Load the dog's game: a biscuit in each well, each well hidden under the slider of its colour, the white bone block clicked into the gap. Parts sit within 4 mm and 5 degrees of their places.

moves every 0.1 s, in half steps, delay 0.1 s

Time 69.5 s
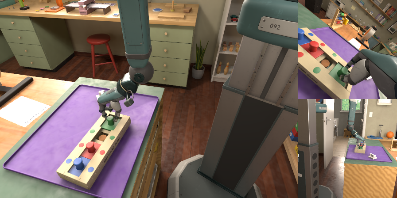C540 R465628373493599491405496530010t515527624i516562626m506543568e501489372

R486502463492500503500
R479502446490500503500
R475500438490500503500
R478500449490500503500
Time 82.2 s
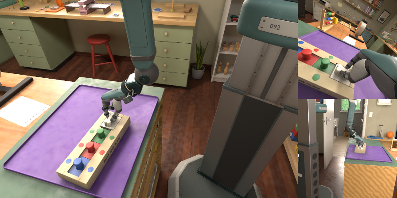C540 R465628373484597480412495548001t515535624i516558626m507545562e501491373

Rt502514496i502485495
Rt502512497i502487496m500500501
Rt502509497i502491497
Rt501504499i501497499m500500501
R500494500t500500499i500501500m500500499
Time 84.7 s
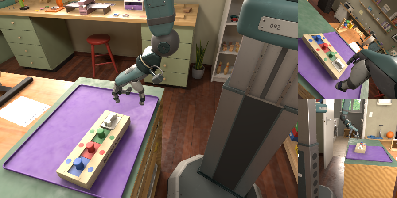C540 R485606371500600500401500517045t515505625i515588626m506544574e507465371

done
